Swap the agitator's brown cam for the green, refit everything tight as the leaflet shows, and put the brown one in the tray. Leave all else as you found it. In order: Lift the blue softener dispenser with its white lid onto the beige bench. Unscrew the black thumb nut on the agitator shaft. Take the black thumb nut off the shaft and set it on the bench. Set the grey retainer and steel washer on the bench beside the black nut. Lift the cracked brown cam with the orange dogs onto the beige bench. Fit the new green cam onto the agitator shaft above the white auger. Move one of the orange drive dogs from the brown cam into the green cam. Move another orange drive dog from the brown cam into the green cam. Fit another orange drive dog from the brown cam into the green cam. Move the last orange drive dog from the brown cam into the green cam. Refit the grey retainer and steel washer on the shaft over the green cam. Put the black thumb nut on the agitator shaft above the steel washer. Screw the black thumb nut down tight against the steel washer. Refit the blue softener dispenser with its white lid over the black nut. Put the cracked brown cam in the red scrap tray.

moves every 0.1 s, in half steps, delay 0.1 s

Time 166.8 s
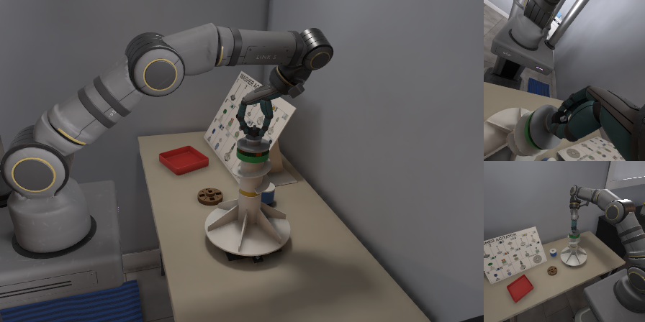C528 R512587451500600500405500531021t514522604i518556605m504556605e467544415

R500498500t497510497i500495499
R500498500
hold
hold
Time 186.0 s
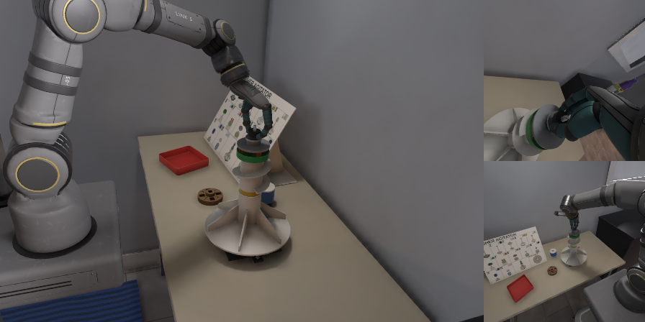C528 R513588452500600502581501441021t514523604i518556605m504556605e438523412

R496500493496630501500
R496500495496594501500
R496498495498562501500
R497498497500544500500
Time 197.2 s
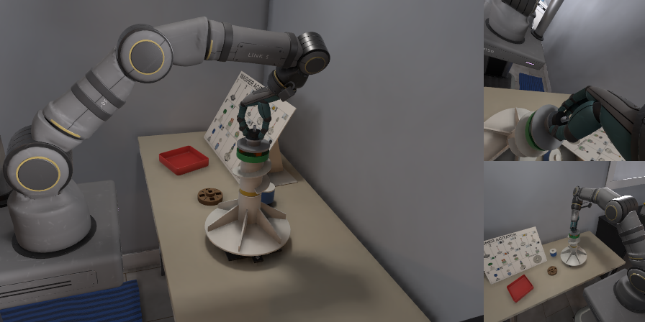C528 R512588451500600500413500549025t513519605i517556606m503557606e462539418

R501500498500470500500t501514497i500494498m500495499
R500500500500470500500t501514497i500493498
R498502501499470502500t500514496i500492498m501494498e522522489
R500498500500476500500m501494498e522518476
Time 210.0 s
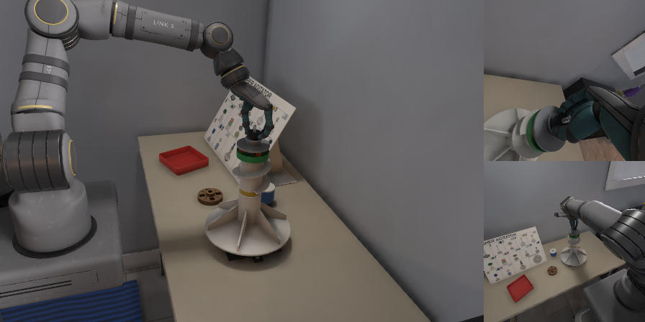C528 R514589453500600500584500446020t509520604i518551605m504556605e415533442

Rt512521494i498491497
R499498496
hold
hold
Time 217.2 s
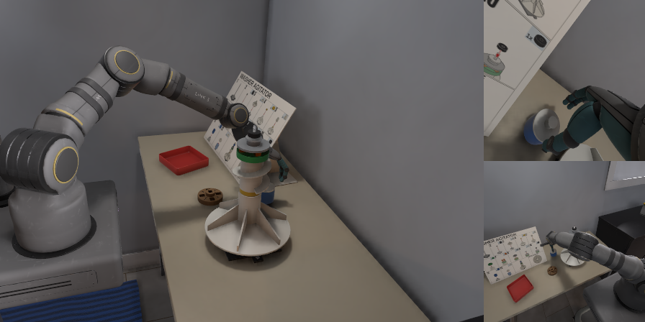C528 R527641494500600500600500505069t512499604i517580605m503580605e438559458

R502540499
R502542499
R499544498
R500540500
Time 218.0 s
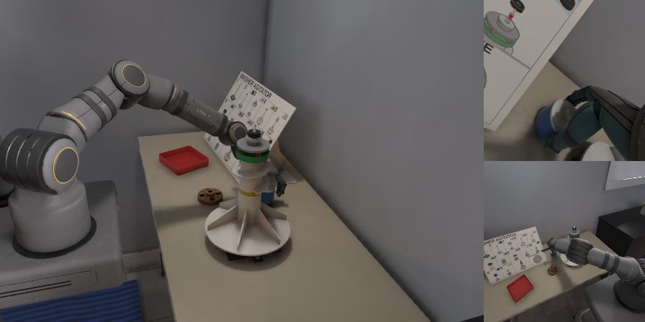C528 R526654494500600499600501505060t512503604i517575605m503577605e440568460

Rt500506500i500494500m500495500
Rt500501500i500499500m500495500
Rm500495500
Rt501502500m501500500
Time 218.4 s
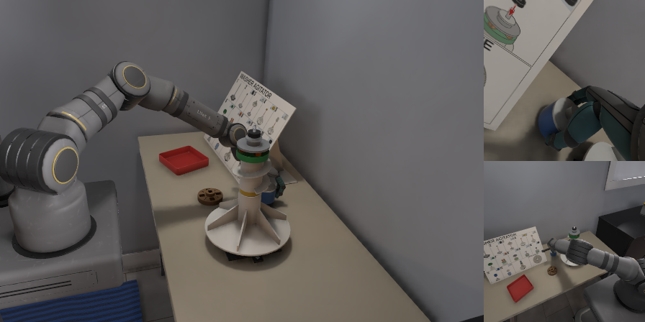C528 R527655494500600500600500505053t512506604i517572605m503572605e440568460

Rt501520498i500488499m500496499
Rt503537492i500476497m500490498
Rt504548484i499468493m500484496
Ri499468492m501484496
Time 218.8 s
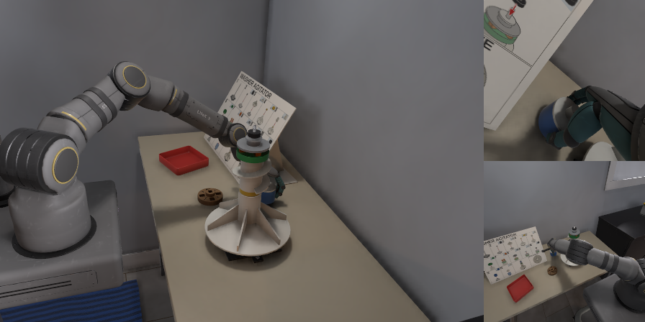C528 R527655494500600500600500505049t512509604i518571605m503570605e440568460

Rt505547483i499466491m501482496
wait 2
R500474500
R499448498
R498424494
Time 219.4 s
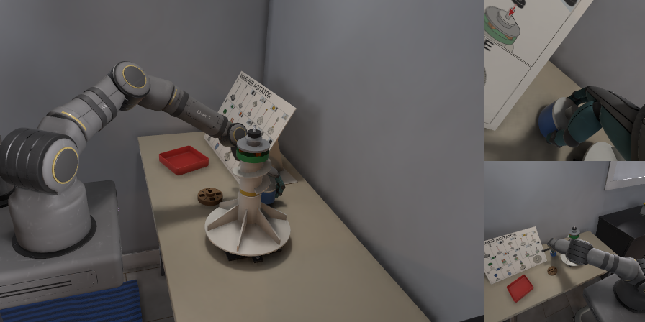C528 R527654494500600500600501505049t512508605i517571605m503570605e440568460

R496418487
R494408479
R493396469
R490384459500500500500e473414460
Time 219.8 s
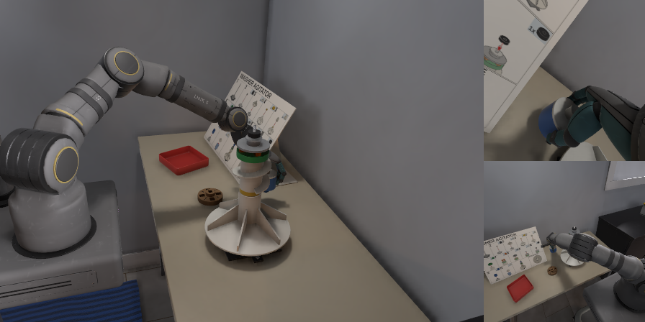C528 R526641493500600500600500505049t512508605i517571605m503570605e437559458

R486378454
R485374452
R485374452
R485372452
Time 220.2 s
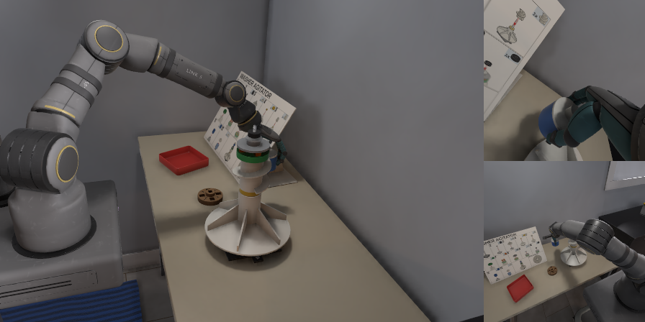C528 R524621486500600500600500506049t512508605i517571605m503570605e432544451

R485372452
R485372452
R487374452e476448436
R487374452e479452433
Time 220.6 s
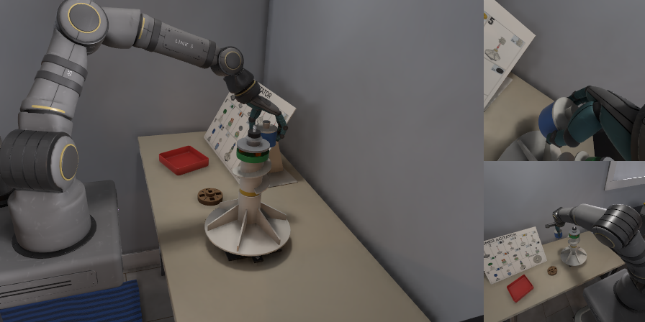C528 R521602479500600500600500505049t512508605i517571605m503570605e426533441

R485376446e482456428
R479386433
R475404418500500500500
R475434420
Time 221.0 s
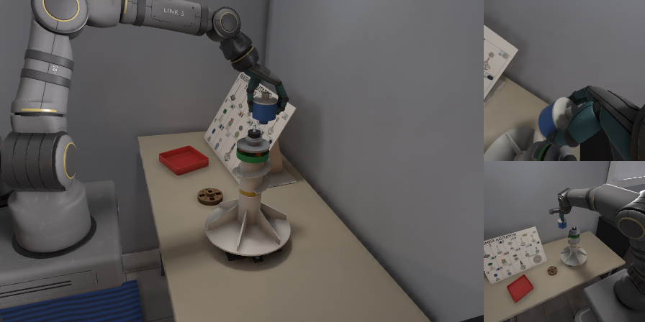C528 R518578469500600500600500506049t512508605i517571605m503570605e423525429

R479462431
R485482444e489484438
R488500454e481494472
R489516464
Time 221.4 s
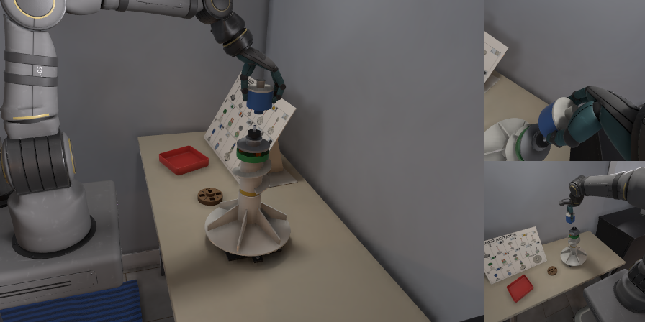C528 R514569457500600500600500506049t512508605i517571605m503570605e420520413

R492520475
R496514487
hold
hold
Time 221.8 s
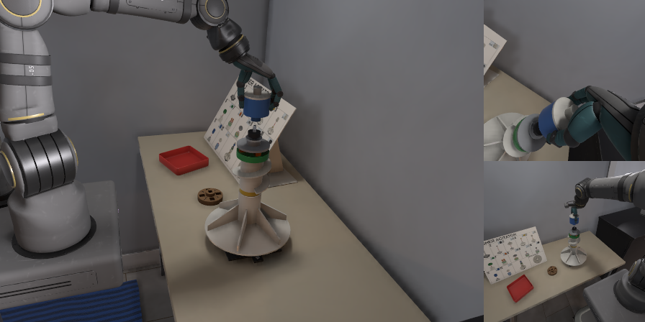C528 R513572452500600500600500506049t512508605i517571605m503570605e417520413

hold
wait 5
Rt506547482m500483496
R502500499
R502502499
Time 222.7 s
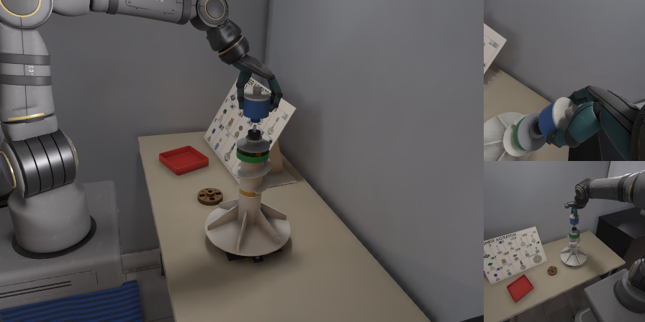C528 R513572452500600500600500506049t512508605i517571605m503569605e416520413

hold
hold
hold
R502502499499500502500
R504500499500500513500e543494457
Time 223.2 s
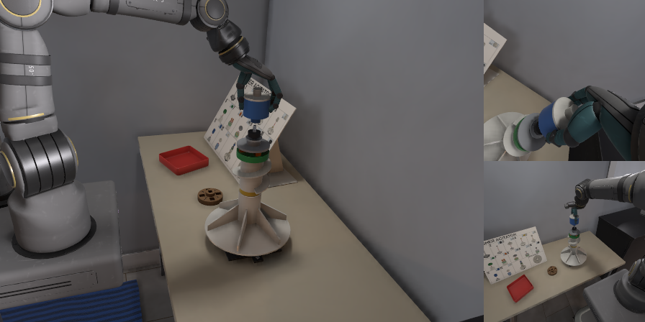C528 R513572452500600500600500506049t513509605i517571605m502569605e417520413

R510500497500500521500e593498409
R515504495500500527500e614508400
R515510495e588514433
R510514499499500511500e546510473
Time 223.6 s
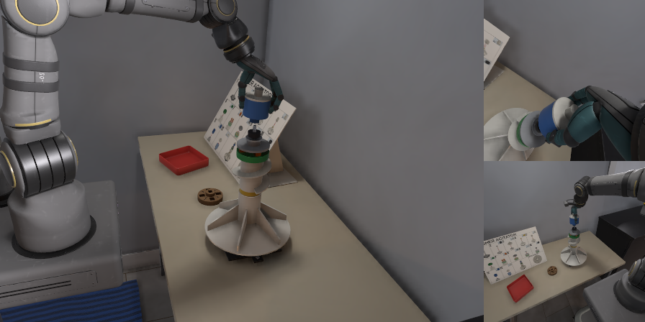C528 R513572452492600500600508506049t513509605i517571605m502569605e428519402

R502510501
R499506498
R498504499
hold
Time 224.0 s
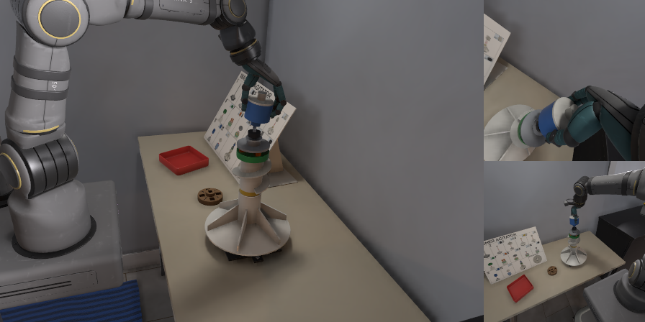C528 R514575452486599499599514506049t513509605i517571605m502569605e434521399

R498500499t504547482
R498500499501500496500
R494502500501500491500
R492506500500500485500
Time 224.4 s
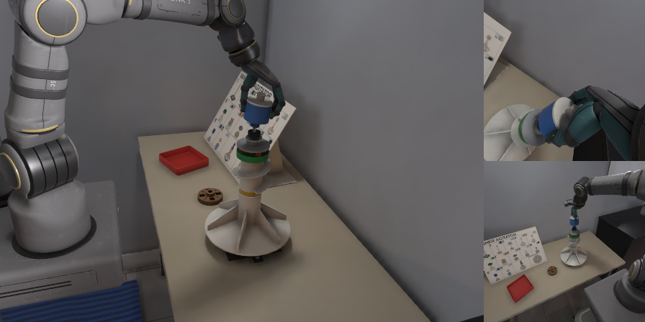C528 R514575452486599499599514506049t513509605i517571605m502569605e432520399

R492510500500500481500e423494563
R493510498500500481500e421500570
R495508497502500485500
R499504498
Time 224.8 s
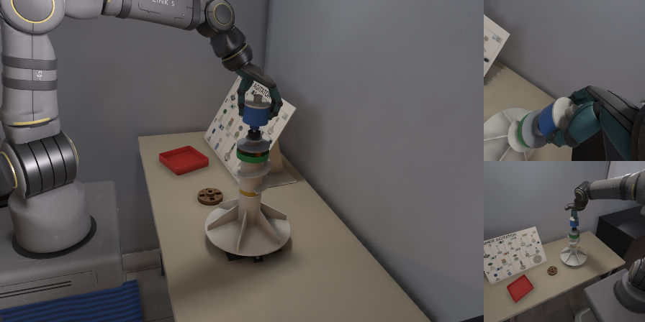C528 R513576452495600500600505506049t512509605i517571605m502569605e421519408

hold
Rt503547482m502483496
hold
hold
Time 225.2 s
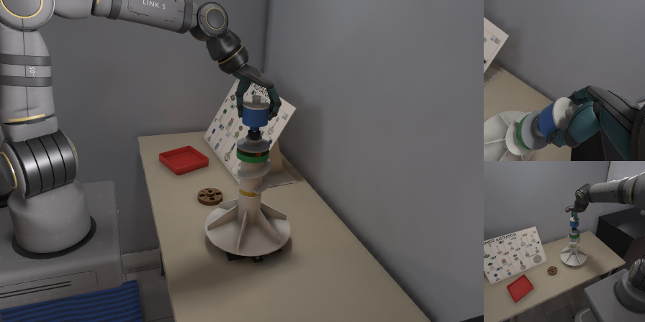C528 R513577452500600500600500506049t512509604i517571605m502570605e418520411

R501504498
R501508498
R501512498
R501518498
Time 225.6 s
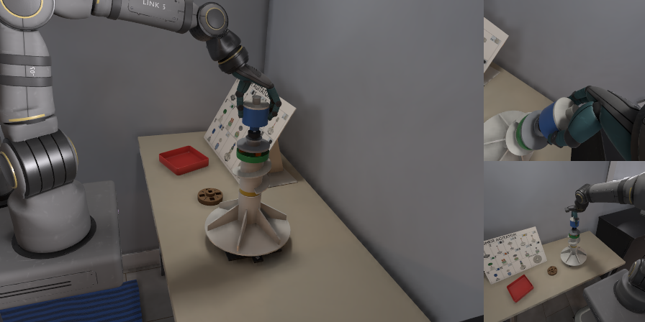C528 R513577452500600500600500506049t510509604i517571605m503570605e418520411

R501522498
R501526498
R501528498t507547482i500467491
R501532498
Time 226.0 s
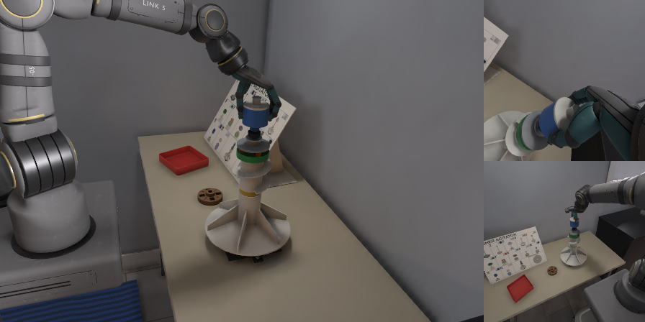C528 R513577452501600500600499506049t509509604i517571605m503570605e418519411

R504500499
R502498499
hold
hold
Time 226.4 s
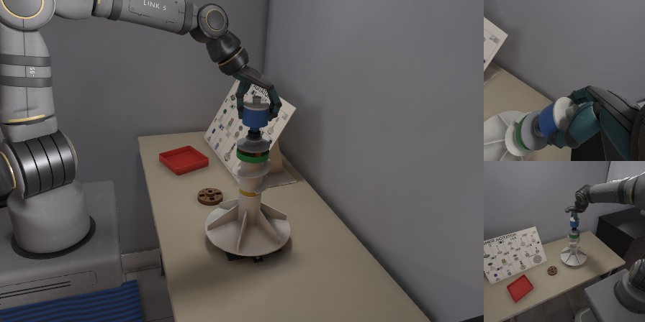C528 R513577452500600500600500505049t510508604i519570605m504569605e418520411

hold
hold
R500500500
R500498500
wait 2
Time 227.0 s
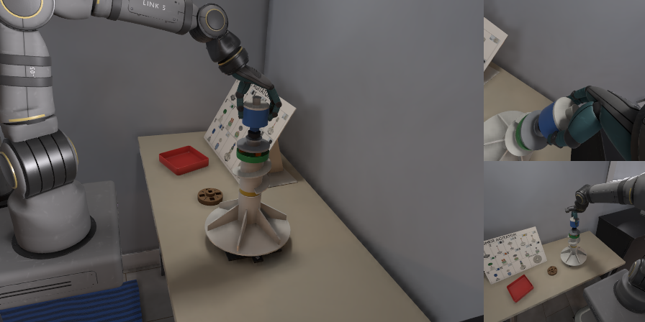C528 R513577452500600500600500505049t510508604i519570605m504569605e418520411

Rt505538489i498475495m500487497
R500500500t501514499i499491500m500495500
Rt500499500i500501500m500501500
Rt500499500i501501500
Rt500499500i501501500m500501500
Rt500499500i500501500m500502500
Rt501495499i500505500m500505500
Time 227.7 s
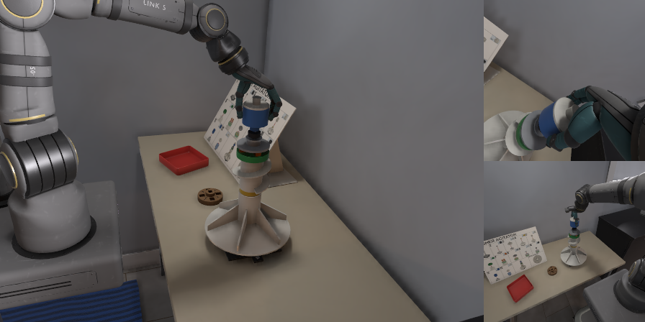C528 R513577452500600500600500506054t510505604i519573605m503572605e418520411

R501496498t502491500i499511500m500512500
R501472498t502488500i499512500m500515500
R501444498t502491500i499510499m500510499
R500420500t501497500i500503500m500503500
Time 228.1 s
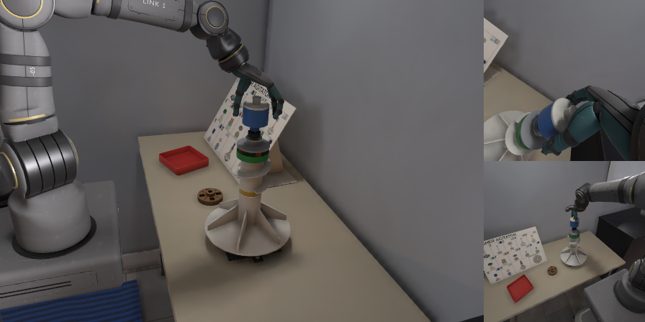C528 R513575452500600500600500506078t511495604i518586605m503585606e418520411

R501410502t501500500i500498500m500498500
R503420510
R504444520t501504500i500498500m500498500
R506484540t500509500i500494500m500493500
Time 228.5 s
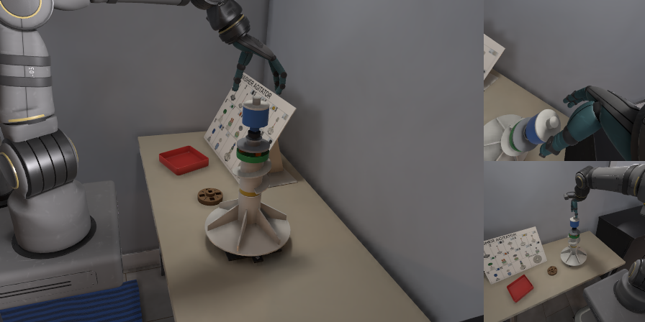C528 R513561453500600500600500506078t512494604i518585605m503585605e418519411

R510520560t500512500i500489500m500488500e603508433
R513550582t500512500i500488500m500488500e626520447
R516572600t500505500i500489500m500489500e627532486
R510590606t500506500i500495500m500495500e609538521
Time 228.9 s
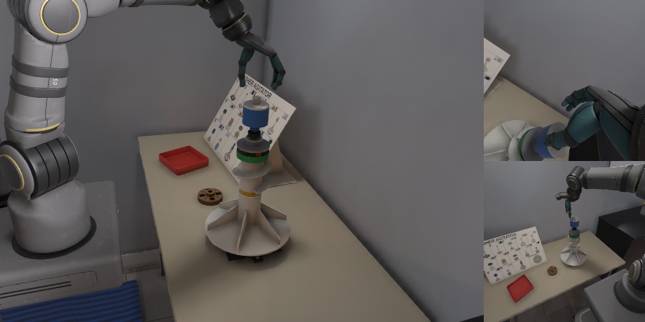C528 R514564463499600500600501506053t513507604i518573605m503573605e432520402

R503600604499500498500t500505500m500499500e590540541
R491606593t501519498i500491499m500496499
R480612579499502498500t500502500i500498500m500499500
R469618562500514500500t500497500m500499500
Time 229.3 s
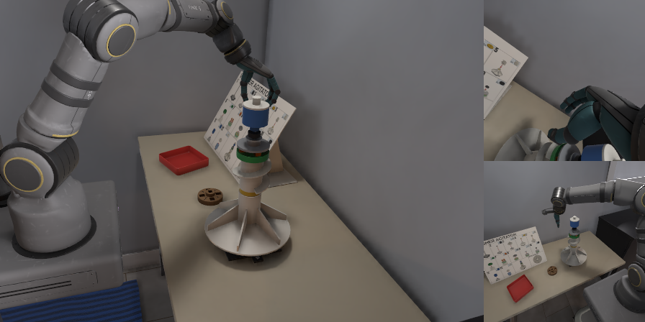C528 R514581480500600500600500505036t513518604i518565605m503568605e449527406

R458622548502530499500
R450624536502548499500i500502500e531540566
R446624529502560499500e532550576
R446624523500568500500e530562583
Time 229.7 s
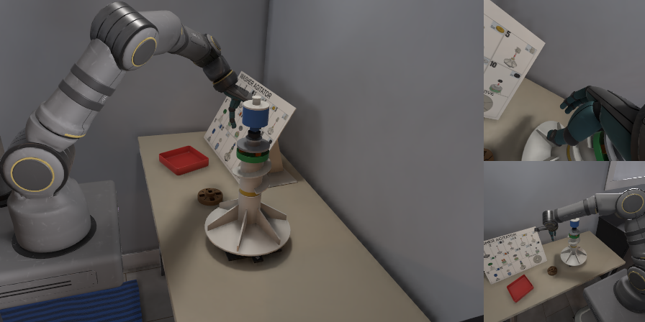C528 R507602489499600500599500487043t513512604i518567605m503568605e455533416

R446624523500570500500e525572589
R444624521499570498500e519580590
R444624521499570498500
R444624521499570498500
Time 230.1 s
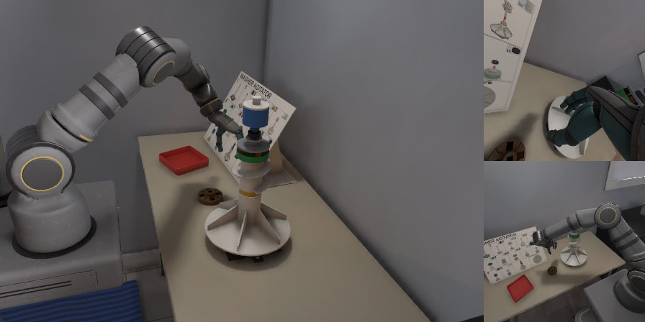C528 R497624493500600500586500448044t513511604i518568605m503568605e460544431

R446622521500566500500
R453606519500556500500
R464590513502542499500
R477574507502524499500
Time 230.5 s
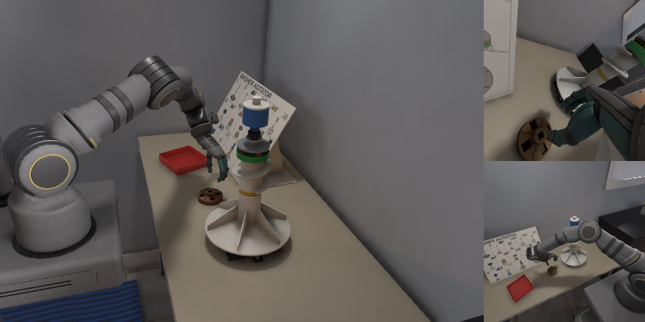C528 R488644496500600499561500421044t513511604i518568605m503568605e460561445

R487562504e500548519
R494540502
hold
hold
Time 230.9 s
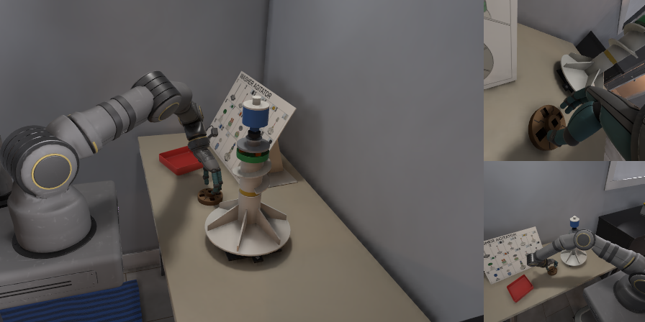C528 R486654497500600500555500416044t513511604i518568605m503568605e459569449

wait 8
R499498498
hold
hold
hold
R501514498t500503500i500497500m500497500
R499526496i500498500m500499500
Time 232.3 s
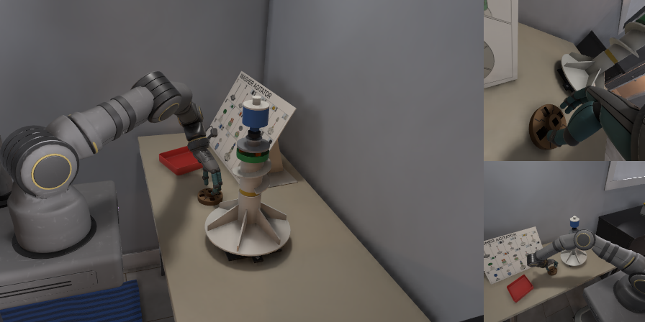C528 R486654497500600500555500416044t513511604i518568605m503568605e459570449

R499526496t500508499i500495499m500498499
R499516498t500504500i500496500m500496500
Rt500504500i500496500m500495500
Rt500503501i500496501
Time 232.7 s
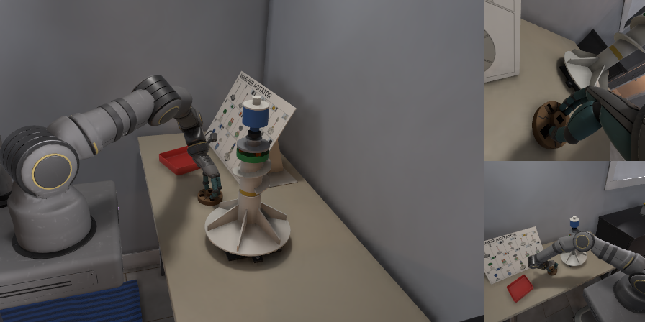C528 R486658497500600500555500416034t513517604i518563605m503564605e459572450

Rt500503500i500496500m500495500
Rt500504500i500495500m500495500
Rt500504500i500494500m500495500
Rt500499500i500495500m500495500
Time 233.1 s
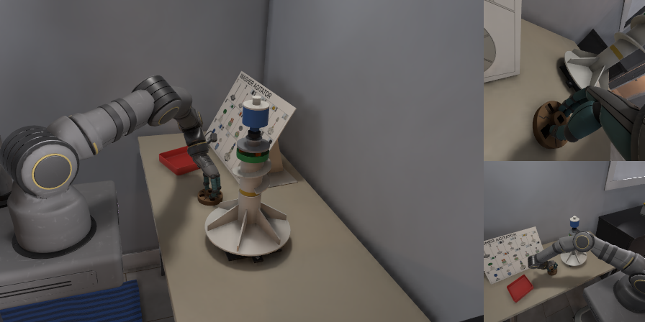C528 R486658497500600500555500416027t513519605i518559605m503559605e459572450

Ri500494500m500495500
Rt500502499i500498499m501500500
Rt501511498i500496499m500500499
Rt501518496i499494498m500499499
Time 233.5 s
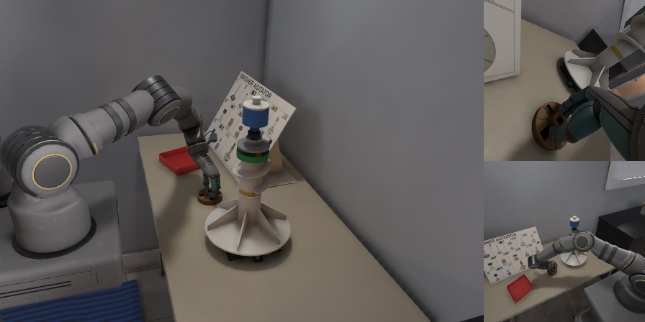C528 R486658497500600500555500416024t513518605i518555605m504555605e459572450

R502486499t501514497
R502460499i499492498m500496499
R496440507500496500500
R486434523500490500500
